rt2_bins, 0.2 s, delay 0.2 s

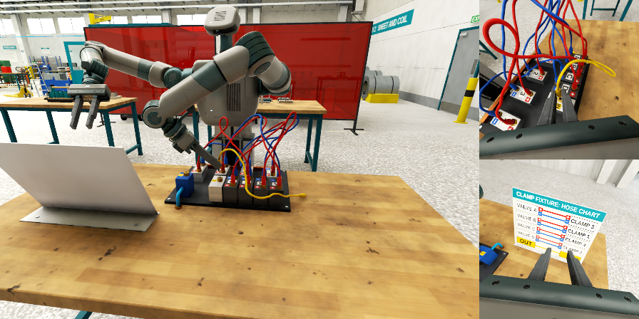R 515 -430 1129, 73 16 -67, 21 -98 0, 40. L 494 35 1000, -33 61 -72, 88 47 0, 13. Base. Camera 1287 225 1327, -93 -13 -36, -14 99 0

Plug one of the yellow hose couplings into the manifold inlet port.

0 128 128 128 128 128 128 175 128 128 128 128 128 128 254 128 128 128
